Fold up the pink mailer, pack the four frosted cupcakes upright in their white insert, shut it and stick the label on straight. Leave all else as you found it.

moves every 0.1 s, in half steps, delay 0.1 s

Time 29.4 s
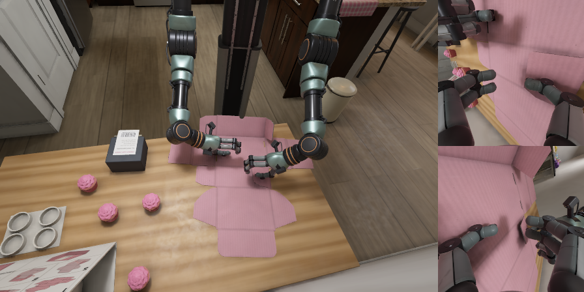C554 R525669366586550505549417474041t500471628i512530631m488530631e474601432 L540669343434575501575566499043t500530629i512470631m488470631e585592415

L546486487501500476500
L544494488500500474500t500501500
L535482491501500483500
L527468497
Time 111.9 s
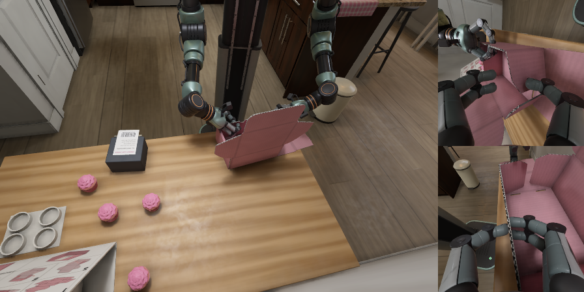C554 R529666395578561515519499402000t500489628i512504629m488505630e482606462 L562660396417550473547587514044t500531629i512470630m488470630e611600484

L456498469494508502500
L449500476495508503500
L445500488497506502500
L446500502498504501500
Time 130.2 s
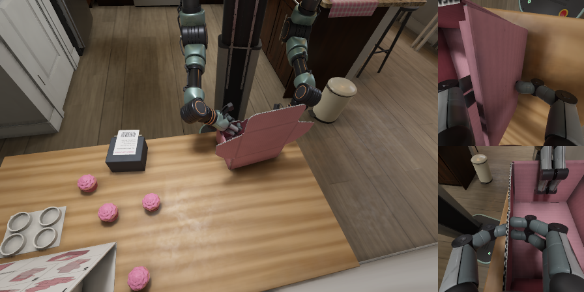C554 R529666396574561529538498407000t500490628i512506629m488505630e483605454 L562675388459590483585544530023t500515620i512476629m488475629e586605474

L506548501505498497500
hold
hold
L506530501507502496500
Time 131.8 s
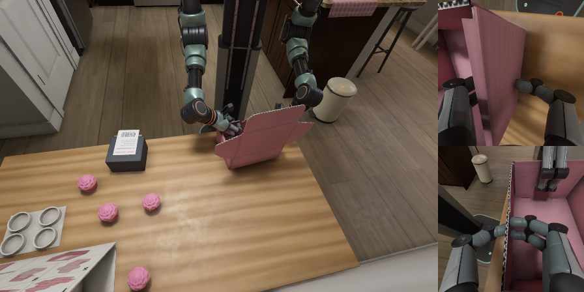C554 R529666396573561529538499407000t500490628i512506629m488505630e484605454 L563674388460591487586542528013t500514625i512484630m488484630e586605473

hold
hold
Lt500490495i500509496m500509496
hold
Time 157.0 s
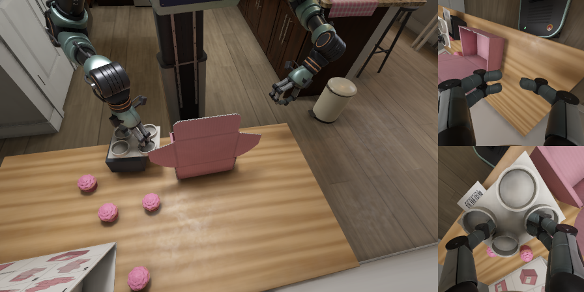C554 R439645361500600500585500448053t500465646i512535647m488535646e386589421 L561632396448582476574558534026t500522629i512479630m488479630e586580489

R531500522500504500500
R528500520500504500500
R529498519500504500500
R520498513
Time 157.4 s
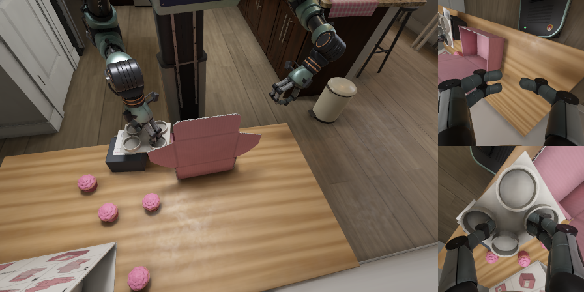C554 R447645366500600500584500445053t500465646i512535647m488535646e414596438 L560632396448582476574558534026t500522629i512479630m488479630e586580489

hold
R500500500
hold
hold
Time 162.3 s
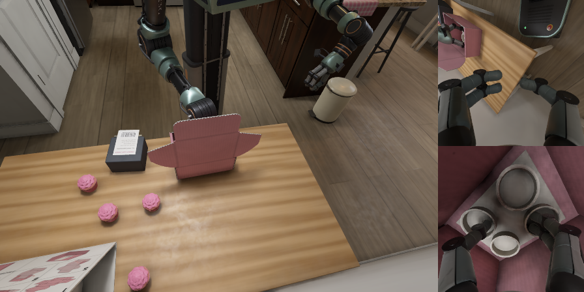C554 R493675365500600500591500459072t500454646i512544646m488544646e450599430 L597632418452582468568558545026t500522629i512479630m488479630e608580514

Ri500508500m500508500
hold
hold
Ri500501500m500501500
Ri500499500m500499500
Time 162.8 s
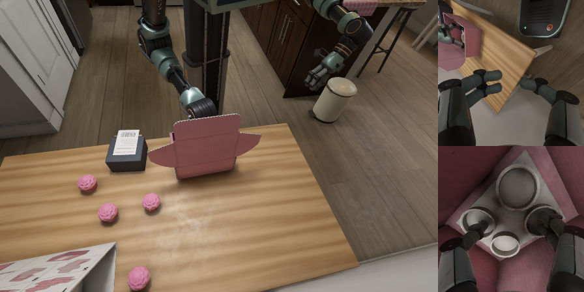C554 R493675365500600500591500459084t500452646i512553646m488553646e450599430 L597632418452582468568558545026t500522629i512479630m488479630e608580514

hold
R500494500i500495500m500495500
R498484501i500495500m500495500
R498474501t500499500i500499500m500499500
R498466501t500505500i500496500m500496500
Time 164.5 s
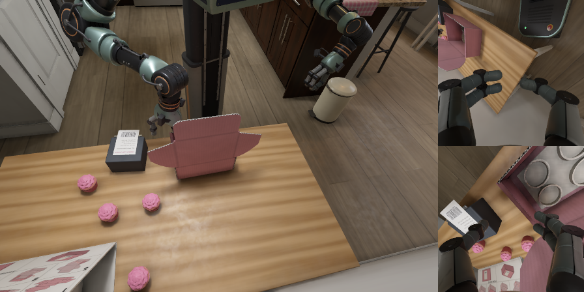C554 R460647362480598493589515457077t500452646i512547646m488547646e409578411 L597632418452582468568558545026t500522629i512479630m488479630e608580514

R397510463496502524500
R400514453497504521500
R413512440498508518500
R424512423495510515500
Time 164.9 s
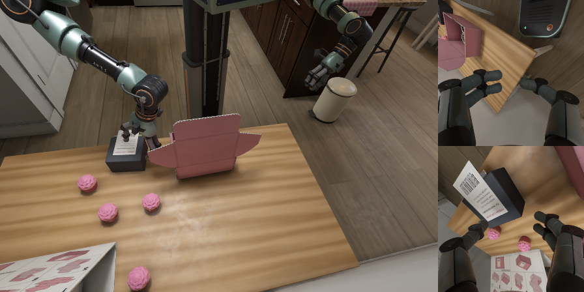C554 R438649353464593492584528454077t500452646i512547646m488547646e396557388 L597632418452582468568558545026t500522629i512479630m488479630e608580514

R442508409497510509500
R459504398495512503500
R480500396495512496500
R495498391495510492500
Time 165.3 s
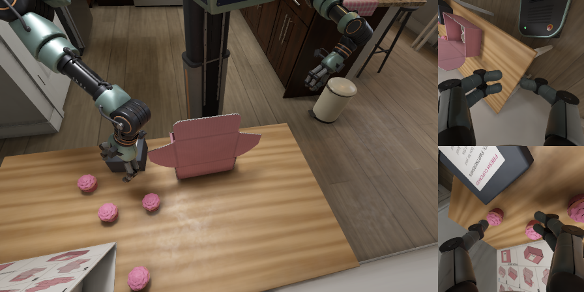C554 R426651330459591493578530445077t500452646i512547646m488547646e399553375 L597632418452582468568558545026t500522629i512479630m488479630e608580514

R511496392493508490500
R521494393491508487500
R532494395488508486500
R540492400488508486500
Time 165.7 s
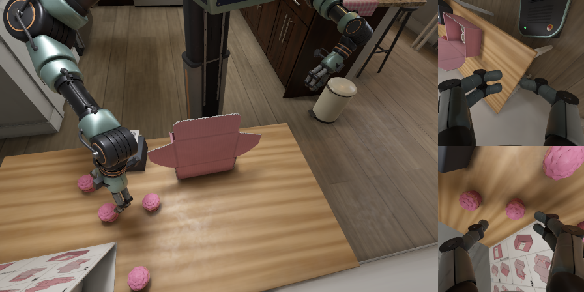C554 R430650307467594490576520438077t500452646i512547646m488547646e407567373 L597632418452582468568557545026t500522629i512479630m488479630e608580514

R546492398490508485500
R550492401491508487500
R553492406490506488500
R556492406490506488500
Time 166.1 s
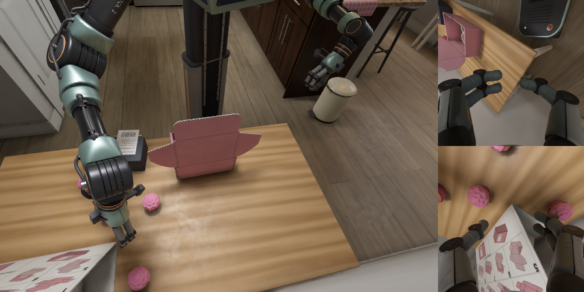C554 R439649287476596487574510433077t500452646i512547646m488547646e419577368 L597632418452582468568557545026t500522629i512479630m488479630e608580514

R552492411490506488500
R547492422491506489500
R539492436493504493500
R533492452494502494500
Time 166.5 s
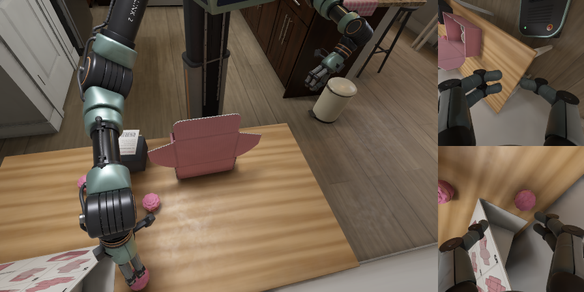C554 R450648268484597483571499430077t500452646i512547646m488547646e437582356 L597632418452582468568558545026t500522629i512479630m488479630e608580514

R522494471495502496500
R510496489
hold
hold
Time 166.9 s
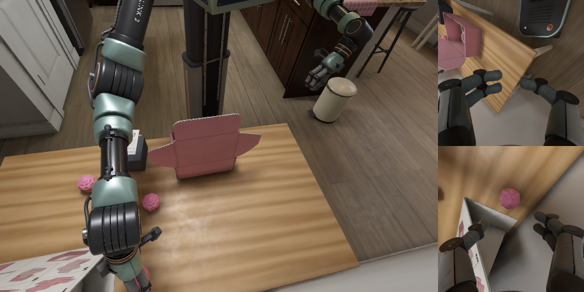C554 R454647262485597481570496429077t500452646i512547646m488547646e445582351 L597632418452582468568558545026t500522629i512479630m488479630e608579514

hold
R499516503
R499534503
R501544504
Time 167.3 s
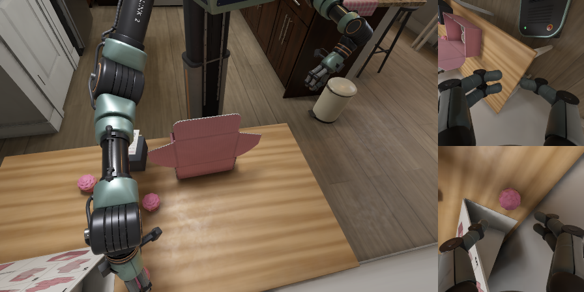C554 R454651263486597481570496429077t500452646i512547646m488547646e447582351 L597632418452582468568558545026t500522629i512479630m488479630e608579514

R499548503
R501544502
R499536503
R499532503
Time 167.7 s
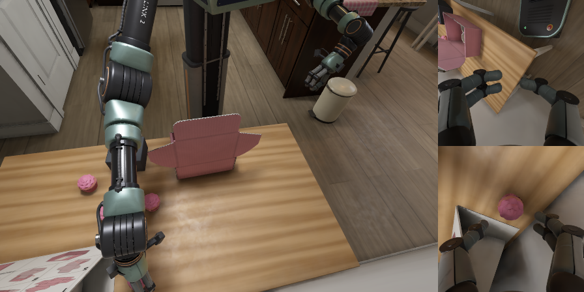C554 R454660263485597481570496429077t500452646i512547646m488547646e450583350 L597632418452582468568558545026t500522629i512479630m488479630e608579514

R499532503
R499532503
R501532502
R500528500
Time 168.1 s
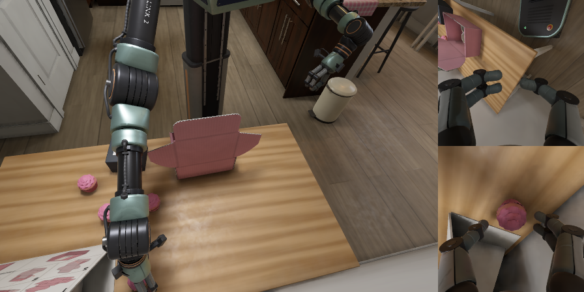C554 R454667263485597481570496429077t500452646i512547646m488547646e454583349 L597632418452582468568558545026t500522629i512479630m488479630e608579514

R498520501
R499510503
hold
hold
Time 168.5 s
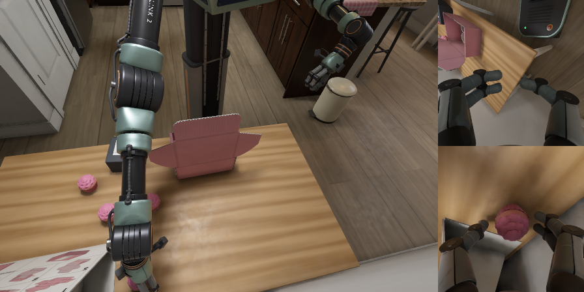C554 R454672263485597480570496429077t500452646i512547646m488547646e458581346 L597632418452582468568558545026t500522629i512479630m488479630e608579514

hold
Rt500504500i500495500m500496500
Rt500512500i500488500m500488500
Ri500488500m500488500
Rt500511500i500488500m500488500
Rt500511500i500488500m500488500
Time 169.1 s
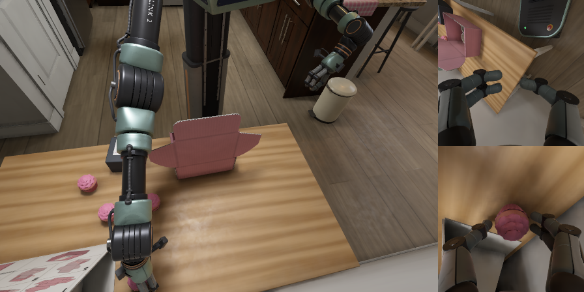C554 R454672263485597480570496429060t500461646i512538646m488538646e458581346 L597632418452582468568558545026t500522629i512479630m488479630e608579514

Rt500512500i500488500m500488500
Rt500502499i500499500m500499500
Rt500507498i500497499m500497499
Rt500511497i500494498m500494498
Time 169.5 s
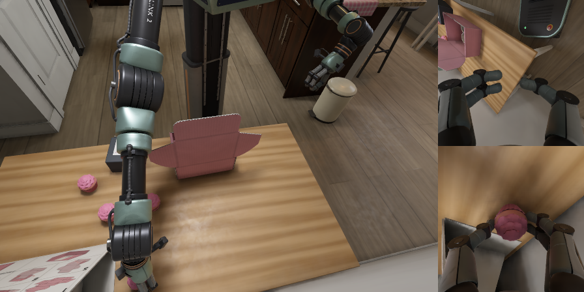C554 R454671263485597480570496429050t500465646i512533647m488532647e458581346 L597632418452582468568558545026t500522629i512479630m488479630e608579514

Ri500492498m500493498
Rt500512497i500490498m500491498
Rm500491498
hold
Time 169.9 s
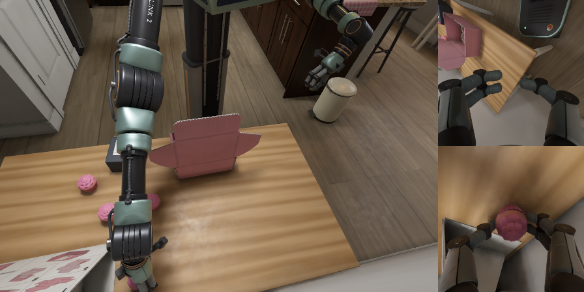C554 R454672263485597480570496429046t500468645i512531646m488531646e458581346 L597632418452582468568558545026t500522629i512479630m488479630e608579514

hold
hold
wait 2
Rt500510498i500491498m500491498
hold
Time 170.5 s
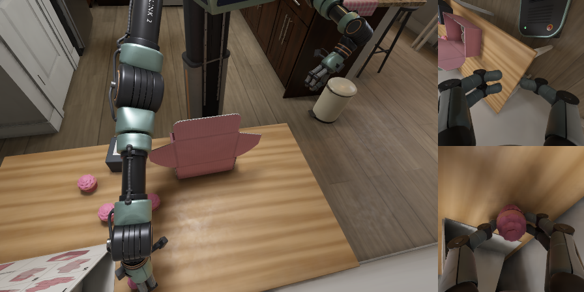C554 R454672263485597480570496429043t500470645i512530646m488530646e458581346 L597632418452582468568558545026t500522629i512479630m488479630e608579514

hold
R498484501
R498472501
R497462502
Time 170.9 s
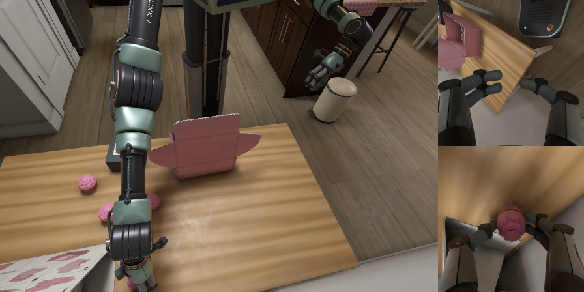C554 R454670263485597480570496429041t500470645i512529646m488529646e457581347 L597632418452582468568558545026t500522629i512479630m488479630e608579514

R499454503
R499444506
R495438510498498501500
R484444527496494505500
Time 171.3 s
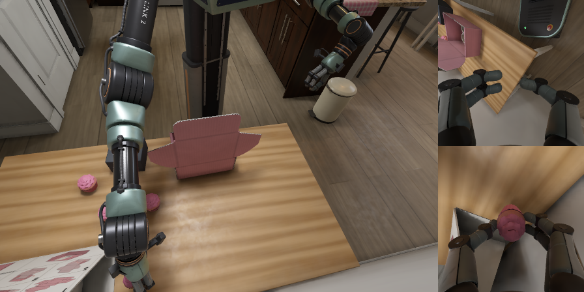C554 R454658263485597480571496429041t500471645i512528646m488529646e448584352 L597632418452582468568558545026t500522629i512479630m488479630e608579514

R476454547494488509500
R465466566493486512500
R456474582493486514500
R452484594495486515500
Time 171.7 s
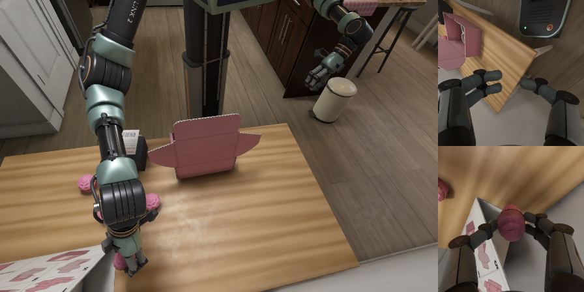C554 R447650276479594473577499436040t500471645i512528646m488529646e429584365 L597632418452582468568558545026t500522629i512479630m488479630e608579514

R449492601497484517500
R452498598498484516500
R451502601499484517500
R457504602501484516500
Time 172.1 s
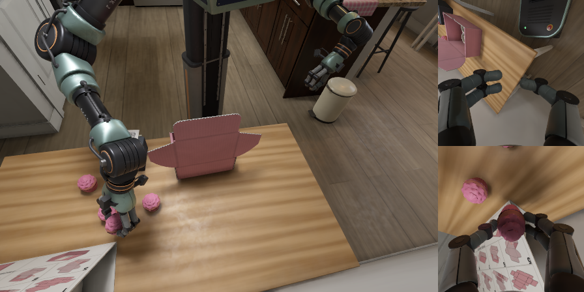C554 R436650298471590468584508446040t500471645i512528646m488528646e408570376 L597632418452582468568558545026t500522629i512479630m488479630e608580514

R461506605501484516500
R468506607504484517500
R476504609505482516500
R487498609506478513500
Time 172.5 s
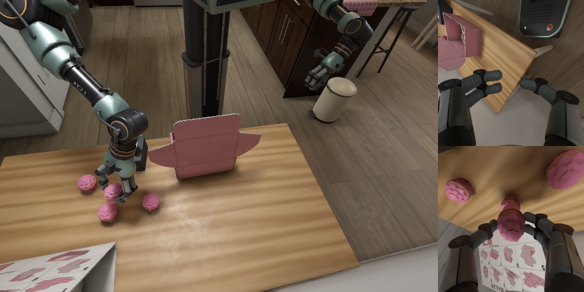C554 R430651318465587465588518456040t500471645i512528646m488528646e399557379 L597632418452582468568558545026t500522629i512479630m488479630e608580514

R501490612509474513500
R522480603512472511500
R543472594515468509500
R565470574521464503500
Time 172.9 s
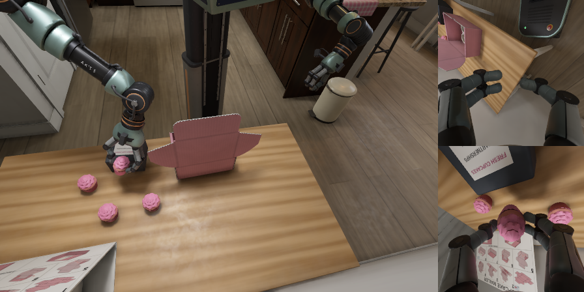C554 R432648340465586464593528476040t500471645i512528646m488528646e395547380 L597632418452582468568558545026t500522629i512479630m488479630e608580514

R577474552524466496500
R581480533524468494500
R579486522522472493500
R578488516521472491500
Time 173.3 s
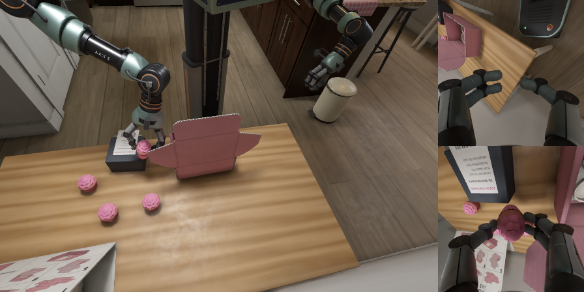C554 R451643351477593473596526507040t500471645i512528646m488528646e396558393 L597632418452582468568558545026t500522629i512479630m488479630e608580514

R576492514519472490500
R581494514517470486500
R582498516515468486500
R581502518512468485500
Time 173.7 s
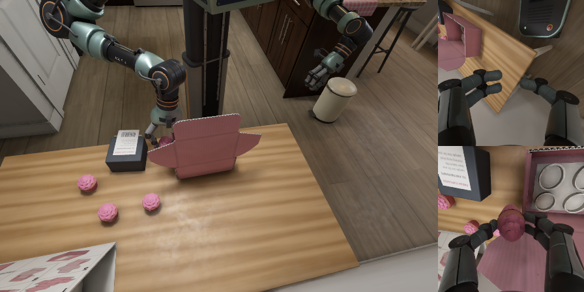C554 R466642354489597481595517528040t500471645i512528646m488528646e403572403 L597632418452582468568558545026t500522629i512479630m488479630e608580514

R582504520508466483500
R582506520505464482500
R578508521503464483500
R577510519501464483500
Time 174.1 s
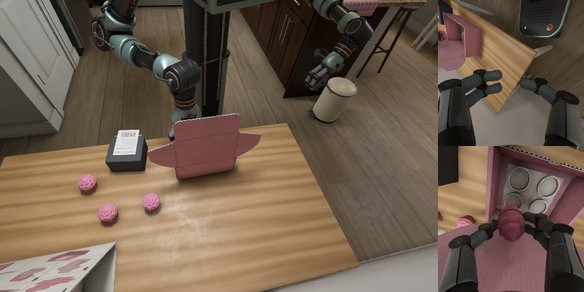C554 R485643358505599486585503552040t500471645i512528646m488528646e421589419 L597632418452582468568558545026t500522629i512479630m488479630e608580514

R575512516499464484500
R564518511496466486500
R555522504495468489500
R537528498496480493500
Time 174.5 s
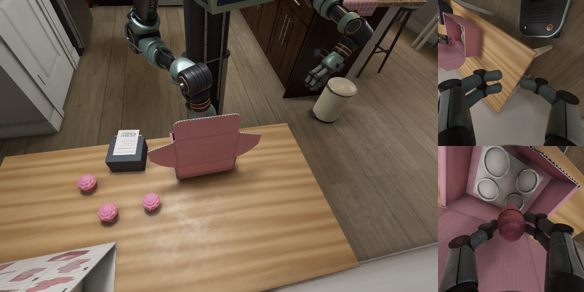C554 R500647361519597487569496572040t500471645i512528646m488528646e441596431 L597632418452582468568558545026t500522629i512479630m488479630e608580514

R517530493
R504520495
R499506498500500500500
hold
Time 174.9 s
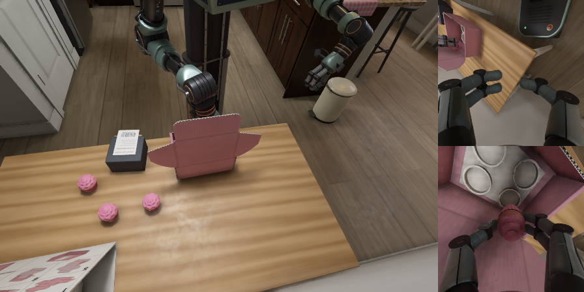C554 R505652360521597487565496576040t500471645i512528646m488528646e448597433 L597632418452582468568558545026t500522629i512479630m488479630e608580514

hold
R498512501
R497528502
R497538502
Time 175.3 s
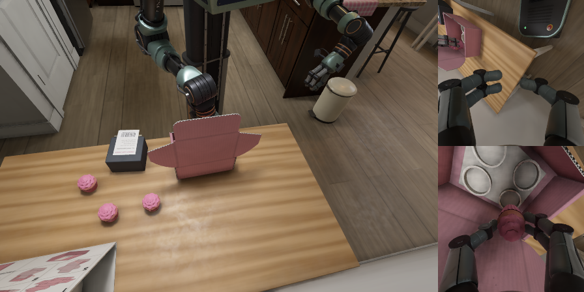C554 R504655360521597487565496576040t500471645i512528646m488528646e448597433 L597632418452582468568558545026t500522629i512479630m488479630e608580514

R499540503
R499536503
R498532501
R497528499
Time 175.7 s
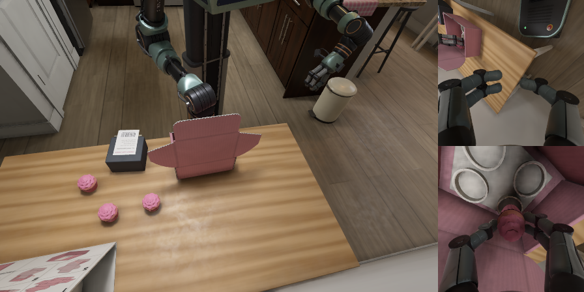C554 R504662360521597487565496576040t500471645i512528646m488528646e448598434 L597632418452582468568558545026t500522629i512479630m488479630e608580514

R499522498
R500518500
R498516501
R498516501
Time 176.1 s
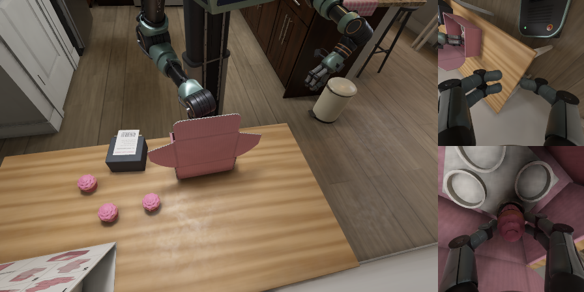C554 R504668360521597487565496576040t500471645i512528646m488528646e449598433 L597632418452582468568558545026t500522629i512479630m488479630e608580514

R497514499
hold
hold
R500498500
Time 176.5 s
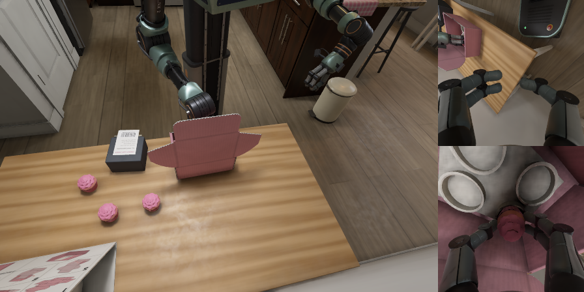C554 R504670360521597487565496576040t500471645i512528646m488528646e449598433 L597632418452582468568558545026t500522629i512479630m488479630e608580514

hold
Rt500507499i500494499m500494499
R499498503t500502500i500498500m500498500
Rt500499500i500501500m500501500
R499498503t500498500i500502500m500502500
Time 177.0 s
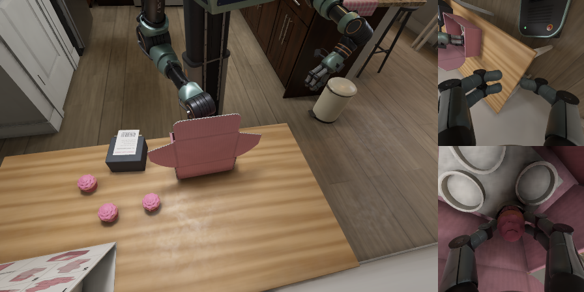C554 R505670360521597487565496576040t500471645i512528646m488528646e449598433 L597632418452582468568558545026t500522629i512479630m488479630e608580514

Rt500497500i500504500m500504500
Rt500496500i500504500m500504500
Rt500494500i500505500m500505500
Ri500504500
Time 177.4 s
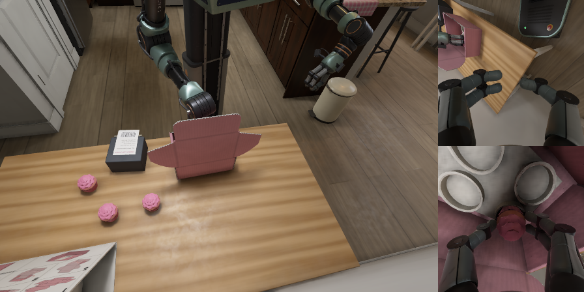C554 R505670361521597487565496576047t500467645i512532646m488532646e449598433 L597632418452582468568558545026t500522629i512479630m488479630e608580514

Ri500503500m500503500
Ri500502501m500502501
R499500498
hold
hold
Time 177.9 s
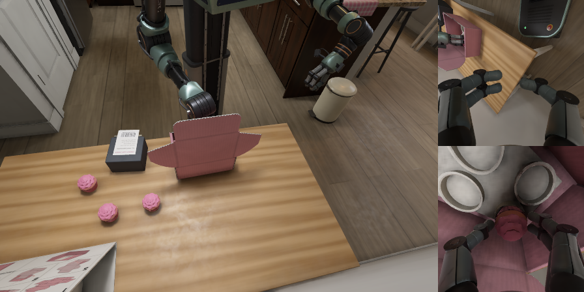C554 R505670360521597487565496576056t500463645i512536647m488536647e449598433 L597632418452582468568558545026t500522629i512479630m488479630e608580514

R498500501
hold
R498494501
R498482501
R498470501
R498462501
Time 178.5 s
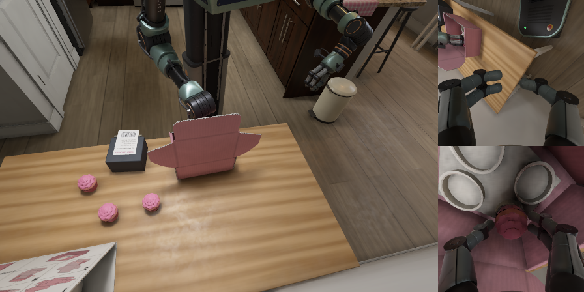C554 R505668360521597487565496576056t500463645i512536647m488536647e449598433 L597632418452582468568558545026t500522629i512479630m488479630e608580514

R498452501
R497438502
R478436510502506503500
R448444522505516508500
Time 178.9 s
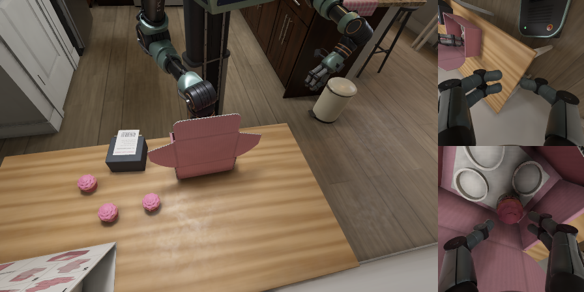C554 R505658361521597487565496576056t500463645i512536647m488536647e448597435 L597632418452582468568558545026t500522629i512479630m488479630e608580514

R421456525507520514500
R404468515506518520500
R397478500506514524500
R395484490506510527500
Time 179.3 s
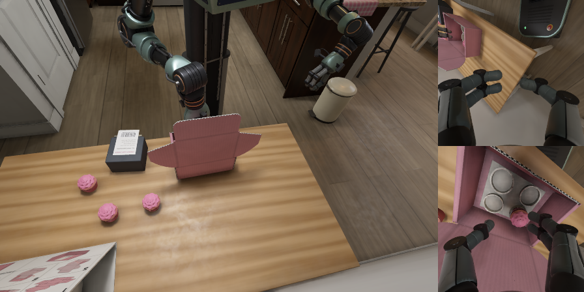C554 R489648365510599489574500567056t500463645i512536647m488536647e432591432 L597632418452582468568558545026t500522629i512479630m488479630e608580514

R395488483505506530500
R395490478505504533500
R395492475505504533500
R400496475504502531500
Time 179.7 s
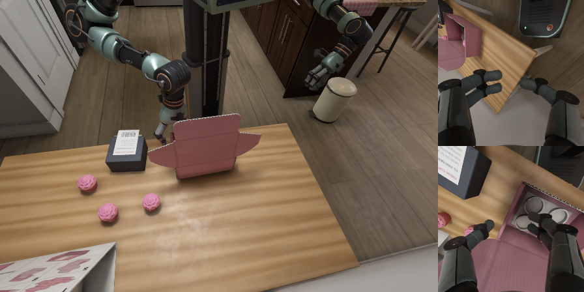C554 R466645362488599493576514563056t500463645i512536647m488536647e408577410 L597632418452582468568558545026t500522629i512479630m488479630e608580514

R398500469504502531500
R400502465504504528500
R404506453506506524500
R415510439509508521500
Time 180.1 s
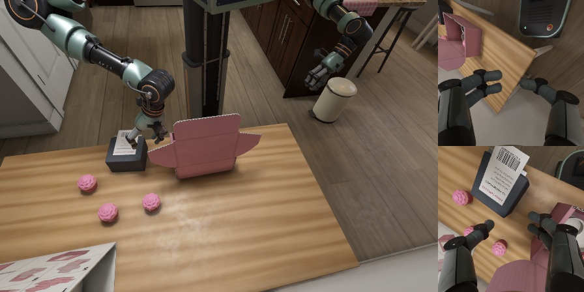C554 R444645356466594496573529562056t500463645i512536647m488536647e397558387 L597632418452582468568558545026t500522629i512479630m488479630e608580514

R432514425509510513500
R453516414508510502500
R475514404507510488500
R505508401502510477500
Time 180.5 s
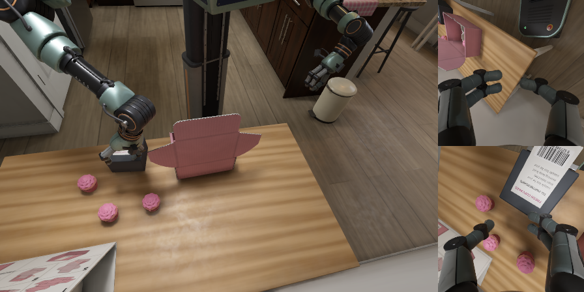C554 R429648340458590505574531559056t500463645i512536647m488536647e399552375 L597632418452582468568558545026t500522629i512479630m488479630e608580514

R534502406495508470500
R559498423488506467500
R575494446484502465500
R580490469483498466500
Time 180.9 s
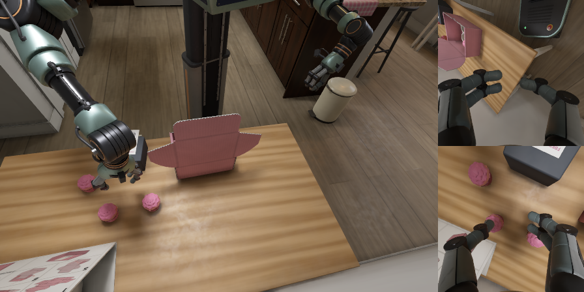C554 R437650319480598504583515553056t500463645i512536647m488536647e403557371 L597632418452582468568557545026t500522629i512479630m488479630e608580514

R572488489486496471500
R559488499489496476500
R539490501491498482500
R518494502
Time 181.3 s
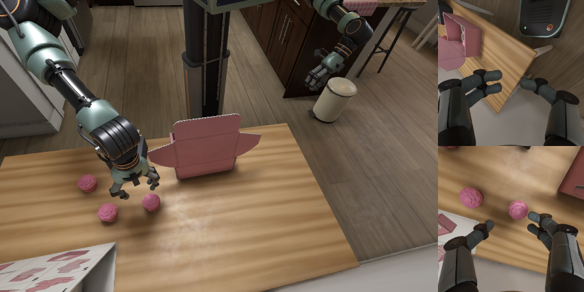C554 R452647316500600495584503554056t500463645i512536647m488536647e402552369 L597632418452582468568558545026t500522629i512479630m488479630e608580514

R504498502
hold
hold
R498514501t500492501i500509500m500508500
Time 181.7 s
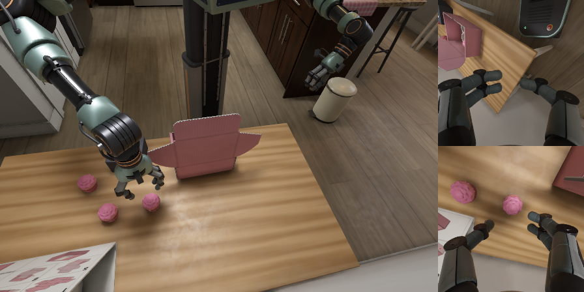C554 R453647316502600493584502554056t500463645i512536647m488536647e401552369 L597632418452582468568558545026t500522629i512479630m488479630e608580514

R498532501t500490501i500510500m500510500
R501546502t500492500
R501550502
R502544503
